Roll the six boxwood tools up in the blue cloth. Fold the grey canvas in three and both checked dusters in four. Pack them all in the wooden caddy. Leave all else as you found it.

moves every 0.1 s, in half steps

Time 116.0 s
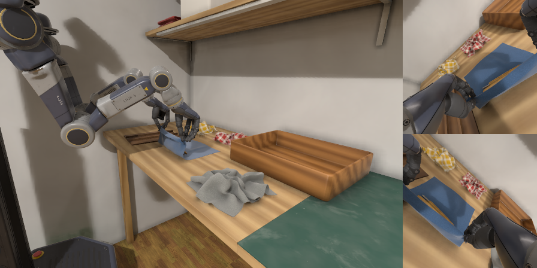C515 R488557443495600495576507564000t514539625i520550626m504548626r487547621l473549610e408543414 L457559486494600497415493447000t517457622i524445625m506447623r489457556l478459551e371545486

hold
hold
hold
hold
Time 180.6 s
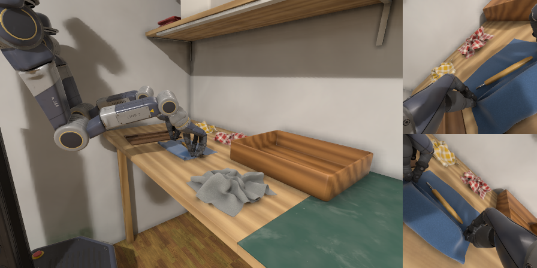C515 R496574448502600501575498566000t512542625i521547625m504550626r487547622l472549609e405545411 L470574494502600501414502450000t514460626i524452625m508447626r490457556l478458551e371545487

R493480497504500497500e496500505 L494480495502500496500
R491476496504500497500 L492478494502500496500
R492476494504500495500 L490476493503500495500
R492478494504500495500 L488476492503500495500
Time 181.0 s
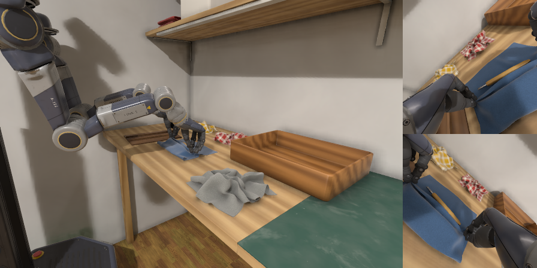C515 R495570448504600504575494566000t512543625i521547625m504550626r487547622l472549609e404545410 L469570493505600503414506450000t514460626i524452625m508447626r490457556l478458551e369546487

R487480489504500495500 L485476490503500493500
R480480486505500494500 L480476486505500494500
R475478483506500492500 L474476481506500492500
R474480481506500492500 L470478479504500491500
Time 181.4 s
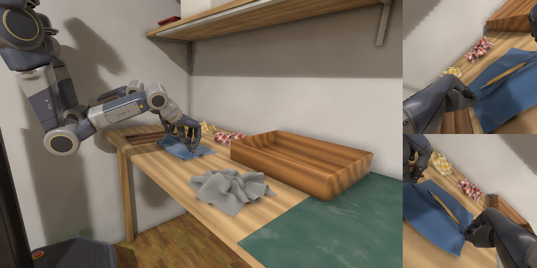C515 R492566445508599507575489565000t512543625i521547625m504551626r487547622l472549609e400548405 L466565491509599506414511450000t514460626i524452625m508447626r490457556l478458551e365547485

R476484481505500494500 L471482482503500493500
R480488486505500494500 L478486485503500493500
R490494493504500497500 L488492492
R496498498
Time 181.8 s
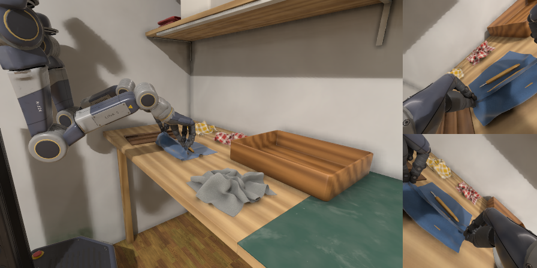C515 R487563442514598511574482565000t512543625i521547625m504551626r487547622l472549609e396549399 L461562487516598508415518450000t514460626i524452625m508447626r490457556l478458551e360549484

hold
hold
hold
hold
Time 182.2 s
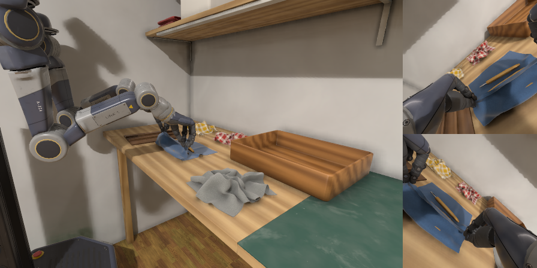C515 R487563442513598511574483565000t512543625i521547625m504551626r487547622l472549609e396549399 L461562487515598508415517450000t514460626i524452625m508447626r490457556l478458551e360549484

hold
hold
hold
hold
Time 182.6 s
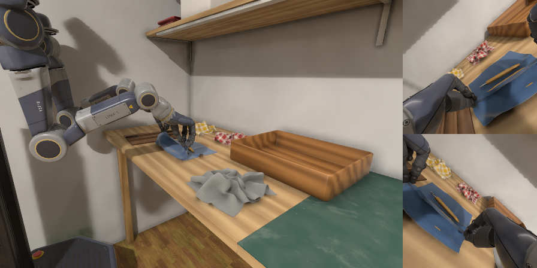C515 R487563442513598511574483565000t512543625i521547625m504551626r487547622l472549609e396549399 L461562487515598508415517450000t514460626i524452625m508447626r490457556l478458551e360549484

hold
hold
hold
hold
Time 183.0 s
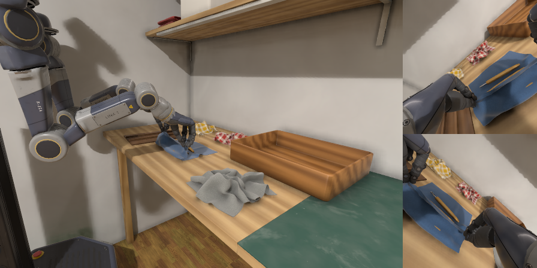C515 R487563442513598511574483565000t512543625i521547625m504551626r487547622l472549609e396549399 L461562487515598508415517450000t514460626i524452625m508447626r490457556l478458551e360549484

R486496491502500496500 L486496491502500496500
R475492483504500495500 L473492482504500495500
R468490478505500494500 L464490474505500494500
R466490474506500492500 L461490474504500491500
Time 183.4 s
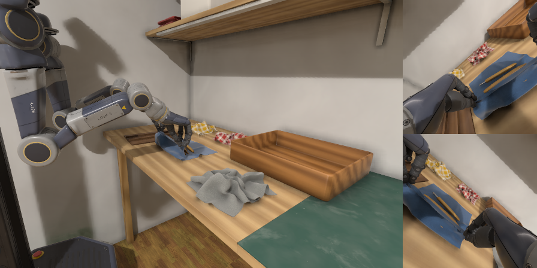C515 R483562439516598514574479564000t512543625i521547625m504551626r487547622l472549609e392550391 L456560484518598511416521451000t514460626i524452625m508447626r490457556l478458551e355550483

R466494474508500493500 L463494475504500491500
R467498477507500495500 L466498474503500493500
R468506478505500494500 L466506474503500493500
R468512478506500492500 L465514476506500492500
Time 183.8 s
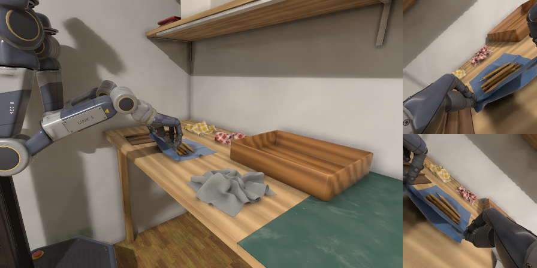C515 R477561434521596518572472563000t512543625i521547625m504551626r487547622l472549609e385549374 L449560479525596514417528452000t514460626i524452625m508447626r490457556l478458551e345551481

R470518479506500492500 L468522478506500492500
R472522480505500494500 L472524480503500493500
R477524484504500495500 L477526484503500495500
R481522489504500495500 L481526489503500495500
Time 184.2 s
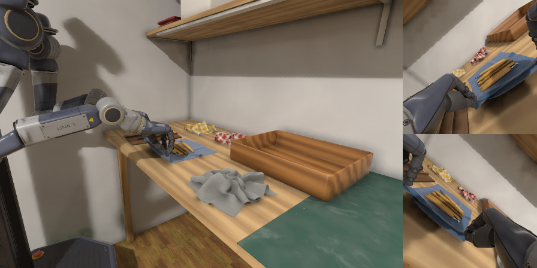C515 R471566430526594522571466562000t512543625i521547625m504551626r487547622l472549609e378544358 L443565475530594517419534453000t514460626i524452625m508447626r490457556l478458551e335550479

R486524491504500497500 L485526490
R488524492504500497500 L486524491502500496500
R490520493 L489522495
R490516493 L491518496501500498500
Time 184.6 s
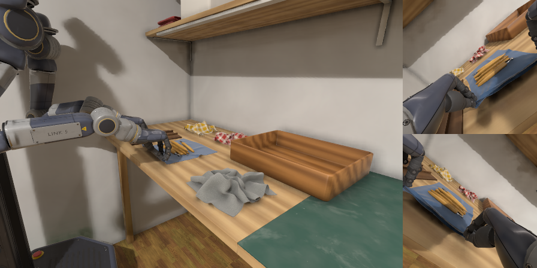C515 R469571429528593525570463561000t512543625i521547625m504551626r487547622l472549609e375541353 L441571473532593518420537453000t514460626i524452625m508447626r490457556l478458551e330549479

R495508497 L495510497
hold
hold
hold
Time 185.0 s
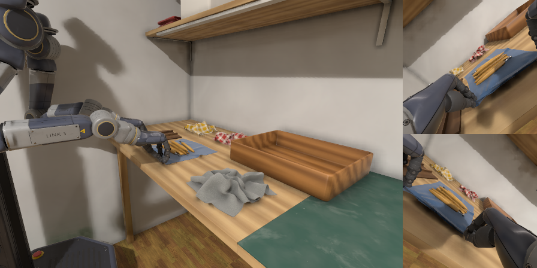C515 R468572428528593525570463561000t512543625i521547625m504551626r487547622l472549609e375540352 L440572472533593518420537453000t514460626i524452625m508447626r490457556l478458551e329549479

hold
hold
hold
R499496502
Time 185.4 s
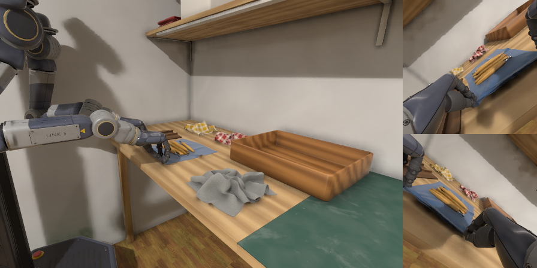C515 R468572428528593525570463561000t512543625i521547625m504551626r487547622l472549609e375540352 L440572472532593518420537453000t514460626i524452625m508447626r490457556l478458551e329549479

hold
hold
R498500499
hold
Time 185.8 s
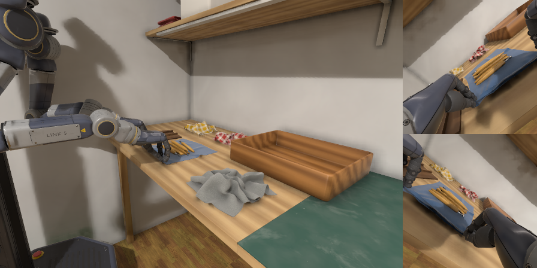C515 R468572428528593525570463561000t512543625i521547625m504551626r487547622l472549609e375540352 L440572472533593518420537453000t514460626i524452625m508447626r490457556l478458551e329549479

hold
hold
hold
hold
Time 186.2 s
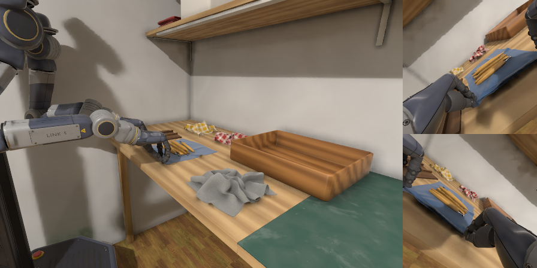C515 R468572428528593525570463561000t512543625i521547625m504551626r487547622l472549609e375540352 L440572472533593518420537453000t514460626i524452625m508447626r490457556l478458551e329549479

hold
hold
R496500498495500506500 L499500502497500507500
R496502498487500514500e516512517 L501502503492500516500
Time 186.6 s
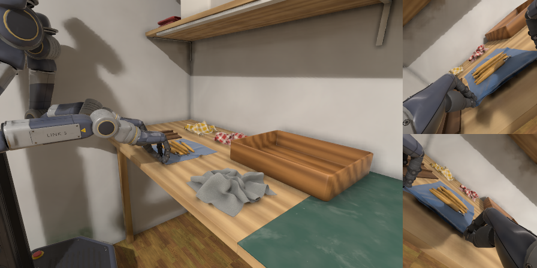C515 R468572428526594523571465561000t512543625i521547625m504551626r487547622l472549609e375541353 L440572472530594517419535453000t514460626i524452625m508447626r490457556l478458551e330549479

R497504501482500518500 L503504504487500523500
R497506501481500520500 L504506502486500524500
R496504498484500519500 L502504501487500523500
R496502498485500517500 L500502500489500519500t503475491
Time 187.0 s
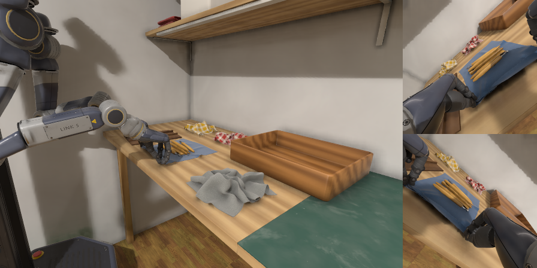C515 R467574427512599511575484565000t512543625i521547625m504551626r487547622l472549609e380545361 L440574473514599508415516450000t514460626i524452625m508447626r490457556l478458551e339550480

R496500500489500513500t504511496i500497499m500498498r500504500l499504500 L500500500491500514500t502483494i499504498m498505496r500501502l500501501
R496500500491500509500t503497499i500508501m500507499r500512500l500508500 L499500502493500510500t501500498i500493501m499495498r500501504l501503503
R498500499495500506500t503487500i501513500m500514500r500516500l500513500 L499500502496500509500t501511499i500485501m499489499r500503507l501502507
R500500500496500505500t503485500i500514501m500512499l500514500 L498500499497500507500t502512498i501484500m499489500r500502508
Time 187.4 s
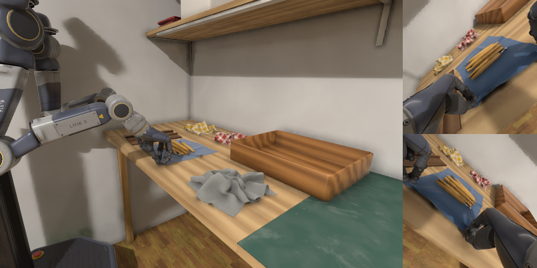C515 R466574427505600504575493565000t512542624i521550626m504555625r487554622l472554609e383548368 L440574473506600503414507450000t513460625i524450626m507445624r490458559l479460553e344550480

R500500500496500505500i500513500m500508500r500508500 L498500499497500505500i500486500l500500504
R497498501496500505500t500495500i499507500l500505500 L498500499497500505500t500504499i500494499r500500502l500500502
R497498501496500505500 L498500499498500504500t500501500i499499500r500500501
R498498499 L496498498496500503500l500500501
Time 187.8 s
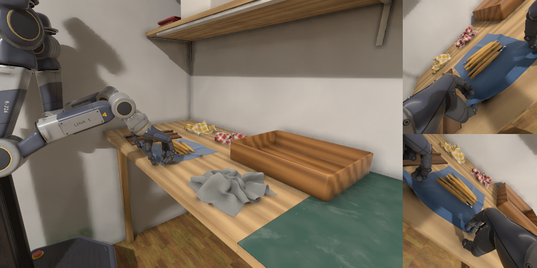C515 R466574427501600501576499565021t515529624i521564626m504565625r487565622l472566609e385549372 L440574472501600501414501450021t515471624i524435626m506435625r490460565l479461559e346550481

R494500495496500503500 L491498496496500503500
R486500491496500503500m500499500 L486498491498500504500
R479500488496500503500 L478500485498500504500
R475500483498500504500 L474500481498500504500
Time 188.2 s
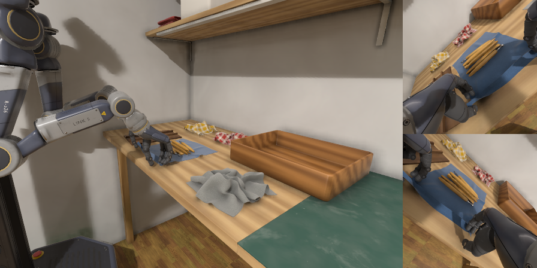C515 R464574425499600498576502565020t515529624i521564626m504564625r487565622l472566609e384548370 L437574470498600499414498450021t515471624i523436626m506435625r490460566l478461559e345550481

R472500480498500504500 L470500479498500504500
R474498481498500504500 L469500481498500504500
R479500488 L477500484
R486498491t500496500i500504500m500505500r500504500l500505500 L484500488t500504500i500495500m501496500
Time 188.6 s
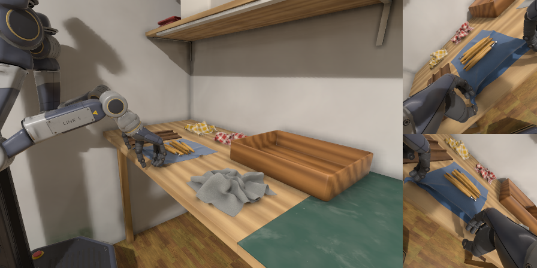C515 R459574422496600498576504565020t515529624i521564626m504564625r487565622l472566609e381546364 L432574466496600498414496450021t515471624i523436626m506435625r490460566l478461559e342550480

R491494496t500488500i500513500m500513500r500510500l500513500 L489496495t500513500i500487500m501487500
R496488500501500498500t500480500i500520500m500520500r500517500l500520500 L493488501501500498500t500519500i500481500m500481500
R496478503502500496500t500475500i500525500m500525500r500523500l499523498 L494478504502500496500
R498472504503502495500t500473500i500526500m500522501r500523501l500522495 L493474505503500495500
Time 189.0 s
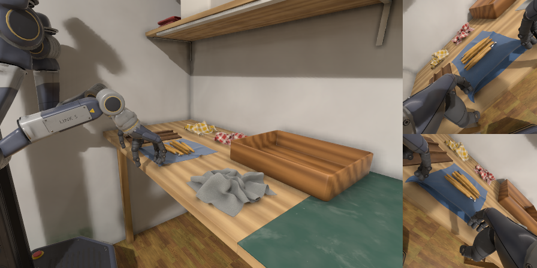C515 R458572421498600498576503565059t515510625i521584626m504584625r487582622l472587609e381546363 L430572466497600498414497450054t515487624i524418626m506418625r490460566l478461559e341550480

R497472505504502495500t500478499i500522498m500522500r500521500l501516494 L491472509503500495500
R498474508504502497500t500486498r500514499l501509495 L490472511
R505476518501502498500r500510499l500506497 L496474522501502498500
R511478532500504500500 L502476537501504498500
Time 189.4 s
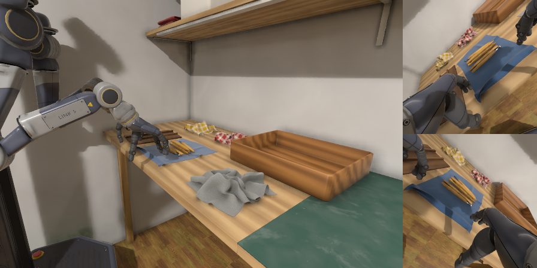C515 R458566424500600500577500564096t515488623i521603625m504605626r487604622l472603603e382547365 L429566469500600500413500450060t515491624i524416626m506416625r490460566l478461559e340550480

R518480549500506500500m500501500 L508476553500508500500
R525482563500506500500 L514474567500510500500
R531484573500506500500 L521478577500510500500
R532484576 L524480578500510500500
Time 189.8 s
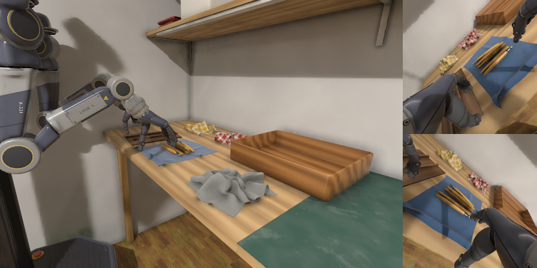C515 R464562437500600500580500560096t515488623i521603625m504606626r487607622l472605602e389550383 L432561483500600499410500456060t515491624i524416626m506416625r490460566l478461559e342550479

R529486572499504497500 L527482573501510498500
R527492569 L528484565501510498500
R523498562 L531490555502510501500
R519502556e513490555 L534494550502510501500
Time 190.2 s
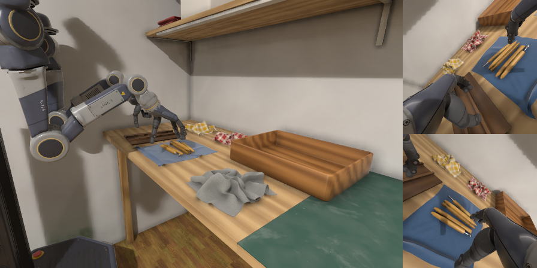C515 R471561452500600500581500559096t515488623i521603625m504606626r487607622l472605602e395549400 L439558498500600500407500463060t515491624i524416626m506416625r490460566l478461559e351550482

R518506553 L537494547501508498500
R516508554 L538494545501506498500
R516508550 L538496541500506500500
R514510545 L535496537500506500500
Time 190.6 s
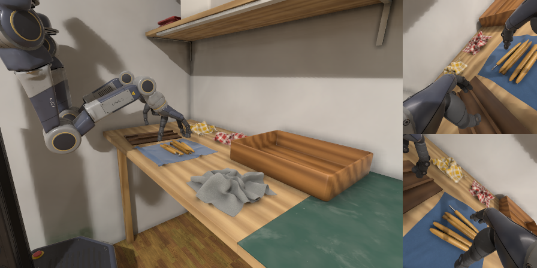C515 R474562463500600500581500559096t515488623i521603625m504606626r487607622l472605602e397547409 L447557507500600500405500468060t515491624i524416626m506416625r490460566l478461559e360548487

R511508537 L528496529501506498500
R507506528 L520498523501504498500
R503502512 L510498512
R499500502502500501500
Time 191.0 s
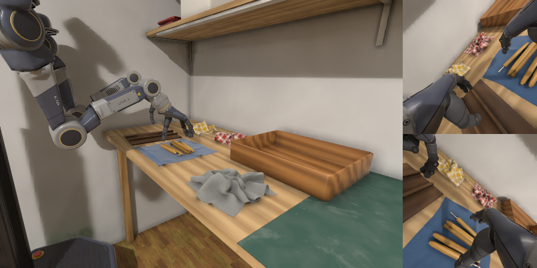C515 R477564470501600500581500559096t515488623i521603625m504606626r487607622l472605602e399545413 L453557513500600500404500472060t515491624i524416626m506416625r490460566l478461559e365547490

hold
hold
hold
hold
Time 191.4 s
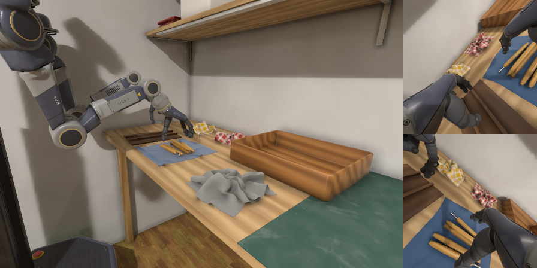C515 R477564470500600500581500559096t515488623i521603625m504606626r487607622l472605602e399545413 L453557513500600500404500472060t515491624i524416626m506416625r490460566l478461559e364547490

R499500497 L499500497
hold
L499498497
hold
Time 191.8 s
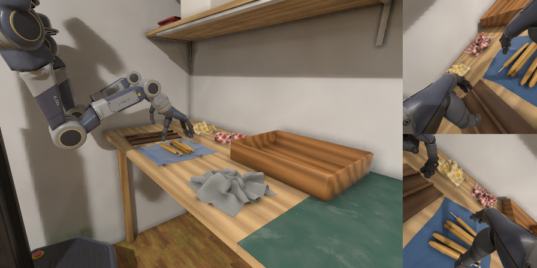C515 R477564470500600500581500559096t515488623i521603625m504606626r487607622l472605602e399545413 L453557513500600500404500472060t515491624i524416626m506416625r490460566l478461559e364547490

hold
hold
hold
hold
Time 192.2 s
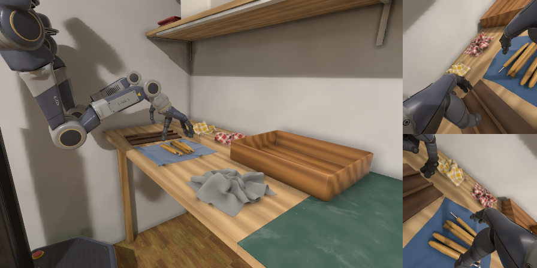C515 R477564470500600500581500559096t515488623i521603625m504606626r487607622l472605602e399545413 L453557513500600500404500472060t515491624i524416626m506416625r490460566l478461559e364547490

hold
hold
hold
R499508497
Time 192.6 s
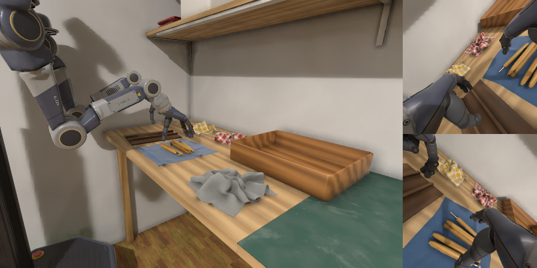C515 R477564470500600500581500559096t515488623i521603625m504606626r487607622l472605602e399545413 L453557513500600500404500472060t515491624i524416626m506416625r490460566l478461559e364547490

R501518498
R502524496500498500500
R502526496
R501524498501498498500
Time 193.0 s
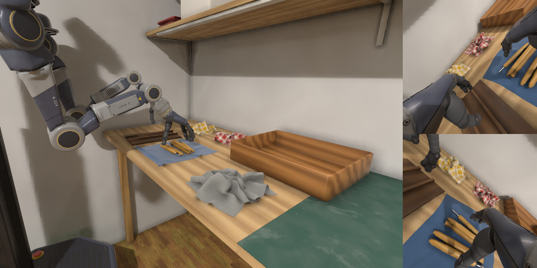C515 R477569470500600500580500560096t515488623i521603625m504606626r487607622l472605602e398546411 L453557513500600500404500472060t515491624i524416626m506416625r490460566l478461559e364547490

R498520499
R498516499
R498514499
R498512499
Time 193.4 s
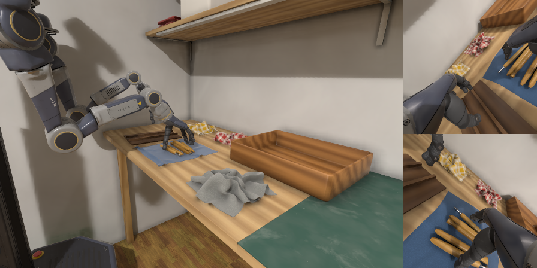C515 R477573470501600500580499560096t515488623i521603625m504606626r487607622l472605602e398547409 L453557513500600500404500472060t515491624i524416626m506416625r490460566l478461559e364547490

R498508499
R498504499
hold
hold
